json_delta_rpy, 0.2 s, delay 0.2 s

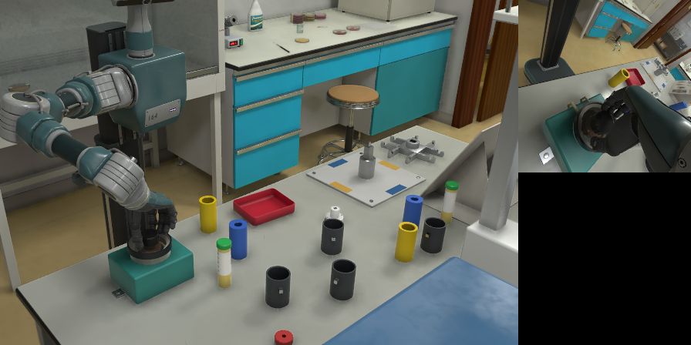R 494 -367 968, 1 0 -100, -38 93 0, 52, tips 15 13 124, 21 80 126, 4 80 126, -12 80 122, -28 82 109. Base. Camera 1349 -1008 1656, -58 68 -45, 76 65 1

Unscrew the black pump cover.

{"arm": {"grip": 0.21, "thumb": {"thumb_x": -1.0, "thumb_y": 6.1, "thumb_z": 0.1}, "index": {"index_x": 0.0, "index_y": -8.1, "index_z": 0.1}, "middle": {"middle_x": 0.0, "middle_y": -7.6, "middle_z": 0.1}, "ring": {"ring_x": 0.0, "ring_y": -7.4, "ring_z": 0.1}, "little": {"little_x": 0.0, "little_y": -6.4, "little_z": 0.1}}}
